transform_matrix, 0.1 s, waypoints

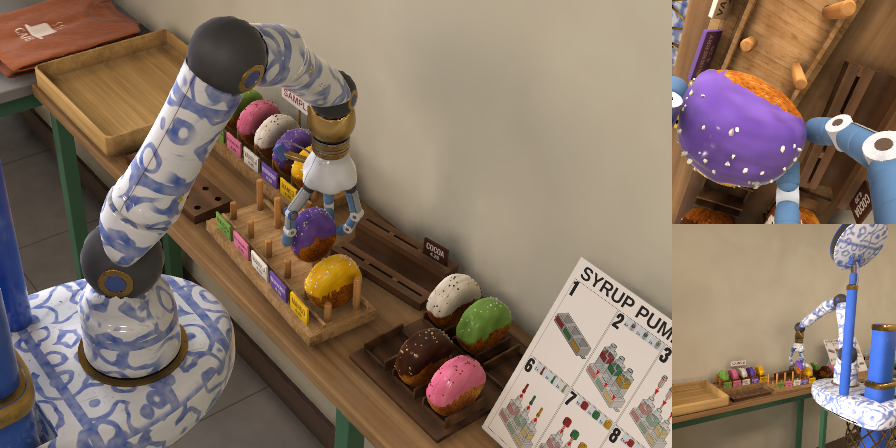R 443 42 136, 0 1 -100, 100 -7 0, 66, tips 0 -77 145, 18 15 147, -18 14 146. Base. Camera -367 -1026 1170, 49 63 -61, 81 -59 3
matrix: 0.070 0.998 0.004 0.443 0.998 -0.070 0.008 0.042 0.008 0.003 -1.000 0.136; gripper: 0.066; thumb: 0.000 -0.077 0.145; index: 0.018 0.015 0.147; middle: -0.018 0.014 0.146
base: 0.000 0.000 0.000

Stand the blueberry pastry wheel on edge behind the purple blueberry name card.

matrix: 0.061 0.998 0.003 0.443 0.998 -0.061 0.008 0.042 0.008 0.002 -1.000 0.093; gripper: 0.052; thumb: 0.000 -0.071 0.147; index: 0.016 0.010 0.145; middle: -0.015 0.010 0.145
base: 0.000 -0.001 0.000
